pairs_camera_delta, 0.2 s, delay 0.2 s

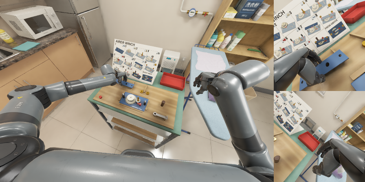R 329 -14 492, -1 61 80, 25 -77 59, 38, tips 17 19 124, 26 74 125, 6 74 125, -13 40 67. L -118 -74 785, 6 63 77, -42 72 -55, 38, tips 15 -20 123, 26 -74 125, 6 -75 124, -13 -41 59. Camera 614, 0 -61 -79

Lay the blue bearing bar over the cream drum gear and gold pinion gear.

R: position x=+0 y=+1 z=-1 rotation rx=+0.1 ry=+0.0 rz=+0.0 grip=+1 thumb thumb_x=+0 thumb_y=+0 thumb_z=+0 index index_x=+0 index_y=+0 index_z=+0 ring ring_x=+0 ring_y=+0 ring_z=+0 | L: position x=+15 y=-21 z=-66 rotation rx=+0.5 ry=-1.6 rz=-0.3 grip=-15 thumb thumb_x=+5 thumb_y=-38 thumb_z=-14 index index_x=-2 index_y=+22 index_z=-6 middle middle_x=+0 middle_y=+19 middle_z=-6 ring ring_x=+0 ring_y=-1 ring_z=-2
